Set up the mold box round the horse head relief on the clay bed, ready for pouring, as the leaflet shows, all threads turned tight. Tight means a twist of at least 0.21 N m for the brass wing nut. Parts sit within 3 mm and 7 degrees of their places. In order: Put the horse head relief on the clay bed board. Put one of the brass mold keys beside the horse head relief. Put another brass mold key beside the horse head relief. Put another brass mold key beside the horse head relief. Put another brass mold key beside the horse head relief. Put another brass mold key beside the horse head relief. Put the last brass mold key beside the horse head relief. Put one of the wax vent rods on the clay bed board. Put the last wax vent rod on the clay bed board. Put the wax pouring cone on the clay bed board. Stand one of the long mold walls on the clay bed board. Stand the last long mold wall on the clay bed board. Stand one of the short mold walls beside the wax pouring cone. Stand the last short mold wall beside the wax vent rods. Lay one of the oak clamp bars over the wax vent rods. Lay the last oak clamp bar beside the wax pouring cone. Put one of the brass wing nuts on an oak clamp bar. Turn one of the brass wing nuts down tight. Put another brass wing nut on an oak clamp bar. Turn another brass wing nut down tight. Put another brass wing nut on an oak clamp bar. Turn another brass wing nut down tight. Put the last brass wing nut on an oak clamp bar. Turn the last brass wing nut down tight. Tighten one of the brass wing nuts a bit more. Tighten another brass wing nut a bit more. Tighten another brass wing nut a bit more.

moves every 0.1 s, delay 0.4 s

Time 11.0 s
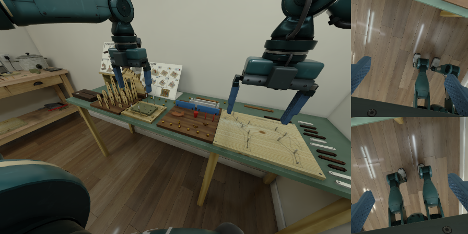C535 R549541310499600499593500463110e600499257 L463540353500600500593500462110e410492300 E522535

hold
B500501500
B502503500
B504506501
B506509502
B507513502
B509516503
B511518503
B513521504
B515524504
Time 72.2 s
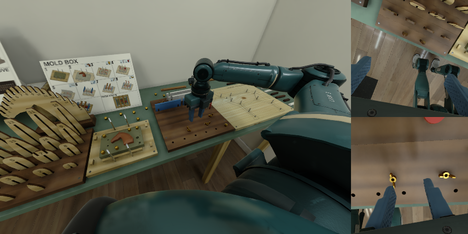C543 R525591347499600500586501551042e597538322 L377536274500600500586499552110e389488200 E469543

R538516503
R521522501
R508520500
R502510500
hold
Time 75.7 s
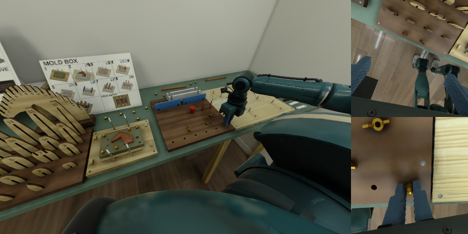C543 R561603350500600499586501551012e615538298 L377535274500600500586500552110e389488200 E469543

R438500484e466499542 Le500499500
R439500483e461497542
R439499483e455497540
R438500483e450499538
R438500484e444500535
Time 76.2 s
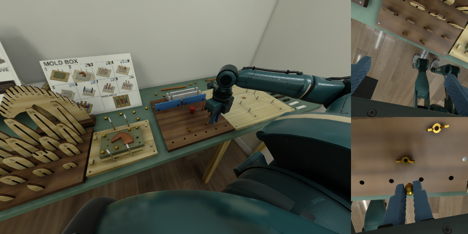C543 R542596345500600499586500551012e607539311 L377535274500600500586500552110e389488200 E469543

R439500484501500501500e442500530
R438500483e440499524
R438500483e438499519
R438500483e436501514
R439500484500500501500e437501506
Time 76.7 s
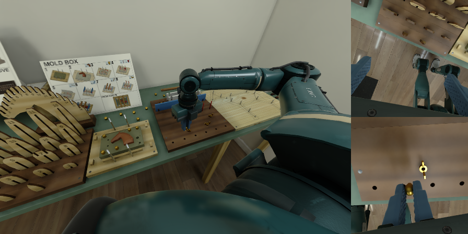C543 R510596336500600499586500551012e582538332 L377536274500600500586500552110e389488200 E469543

R443501485e443501502
R456504488e455502499
R470506492
R486506497
hold
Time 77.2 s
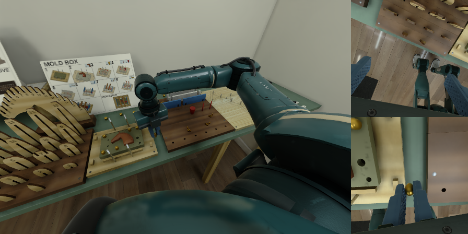C543 R477596326500600499586500551012e548538341 L377536274500600500586500552110e389488200 E469543

R500500500
hold
hold
hold
R501502501
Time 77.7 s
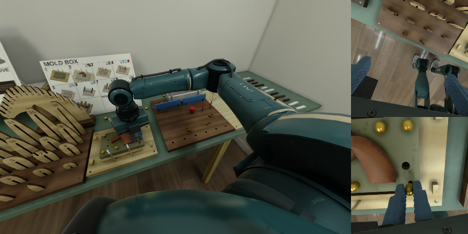C543 R460598322499600499586501550012e534539340 L377536274500600500586500552110e389488200 E469543

R501504501
R501505500
R500504500
R500504500
R500504500
R500506500
R500507500
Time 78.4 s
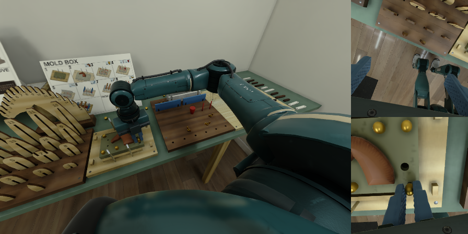C543 R461599322499600499586501551012e534540340 L377536274500600500586500552110e389488200 E469543

R500506500
R500504500
hold
hold
R500502500500500500512
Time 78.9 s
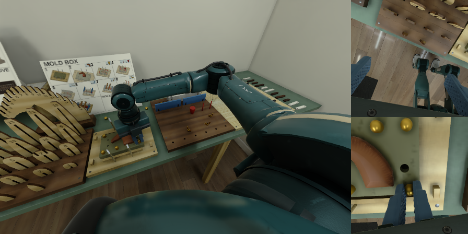C543 R461602321499600499586501551012e534541340 L377536274500600500586500552110e389488200 E469543

hold
hold
hold
R500499500
R500493500
R501484501
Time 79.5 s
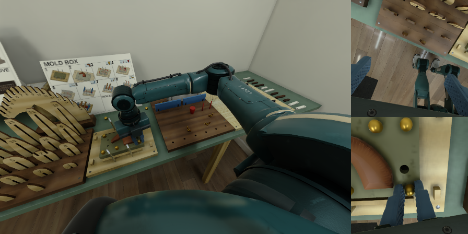C543 R461603322499600499586501551021e534542340 L377536274500600500586500552110e389488200 E469543

R505473504
R512467510500501500512
R527473521500502500500
R540486530500503500500e544490501
R548496535500503500500
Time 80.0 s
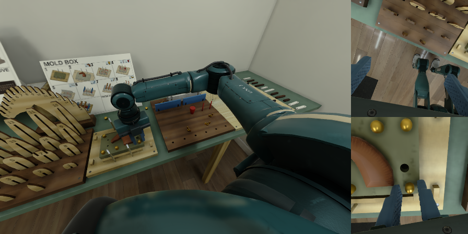C543 R461600322499600499586501551024e535541340 L377536274500600500586500552110e389488200 E469543

R549498536500503499500
R548499536500503499500
R547499536499503499500
R548499536499504499500
R548499536500504499500e537499487
